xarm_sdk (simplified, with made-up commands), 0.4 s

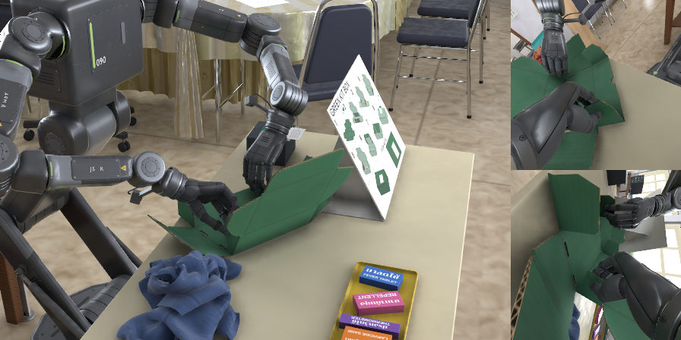R 479 -177 53, 70 -13 -70, 17 99 -1, 0, tips 17 45 121, 22 58 125, 4 54 124, -12 52 121, -28 56 110. L 438 57 43, -2 2 -100, 17 99 1, 0, tips 15 -45 120, 24 -55 124, 4 -60 126, -12 -51 119, -28 -54 109. Base. Camera 1130 -1319 869, -40 79 -46, 89 45 0
right.set_servo_cartesian([479.5, -176.8, 52.6, -179.1, 45.4, 171.1])
right.set_gripper_position(0)
right.move_thumb(16.7, 45.3, 121.2)
right.move_index(22.0, 58.2, 124.9)
right.move_middle(3.9, 54.1, 124.1)
right.move_ring(-12.0, 51.5, 121.2)
right.move_little(-27.9, 56.3, 109.5)
left.set_servo_cartesian([438.3, 57.2, 42.8, 179.3, -1.5, 170.4])
left.set_gripper_position(0)
left.move_thumb(15.2, -45.4, 120.1)
left.move_index(23.6, -54.9, 124.3)
left.move_middle(4.1, -59.8, 125.7)
left.move_ring(-12.1, -50.9, 119.3)
left.move_little(-27.5, -54.2, 109.2)
base.move(0.0, 0.0, 0.0)

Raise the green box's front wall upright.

right.set_servo_cartesian([471.6, -167.4, 55.1, -180.2, 38.9, 169.7])
right.move_thumb(17.2, 71.0, 106.7)
right.move_index(19.5, 35.5, 113.1)
right.move_middle(4.9, 45.8, 119.1)
right.move_ring(-12.1, 50.0, 119.9)
right.move_little(-27.8, 56.4, 109.0)
left.set_servo_cartesian([413.9, 72.1, 42.4, 180.3, 0.8, 169.6])
left.move_thumb(20.3, -72.9, 104.4)
left.move_index(19.4, -35.9, 115.5)
left.move_middle(4.7, -48.0, 120.2)
left.move_ring(-12.0, -51.2, 119.6)
left.move_little(-27.4, -54.5, 109.1)
base.move(0.6, -0.1, 0.0)
